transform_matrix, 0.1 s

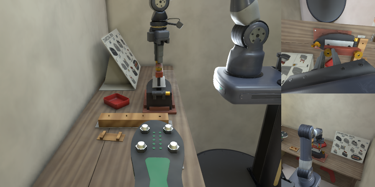R 440 58 190, 1 0 -100, -36 93 0, 24. Base. Camera 451 925 412, 7 -91 -40, -100 -7 -4
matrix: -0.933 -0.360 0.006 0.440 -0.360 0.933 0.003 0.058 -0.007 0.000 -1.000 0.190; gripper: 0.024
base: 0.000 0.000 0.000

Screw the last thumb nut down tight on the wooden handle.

matrix: -0.939 -0.344 0.007 0.441 -0.344 0.939 0.001 0.058 -0.007 -0.001 -1.000 0.190; gripper: 0.001
